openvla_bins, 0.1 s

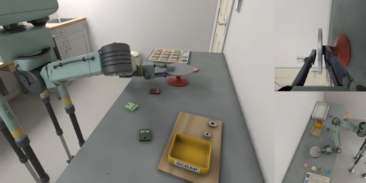R 180 -115 876, 100 -3 -5, 5 84 53, 24. Camera 452, -5 -85 -53

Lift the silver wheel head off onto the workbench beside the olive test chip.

128 128 128 128 128 128 0
